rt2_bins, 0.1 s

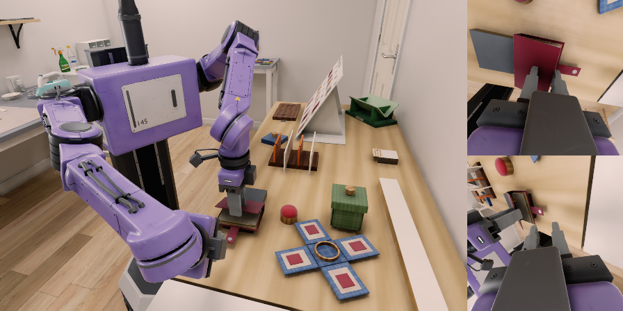R 614 -158 891, -38 60 -71, 38 -60 -71, 26. L 531 -26 869, -2 4 -100, 52 -85 -4, 27. Base. Camera 961 -382 1303, -68 56 -47, 66 75 -5

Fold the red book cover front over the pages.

0 128 128 128 128 128 128 185 128 126 126 129 128 128 184 128 128 128
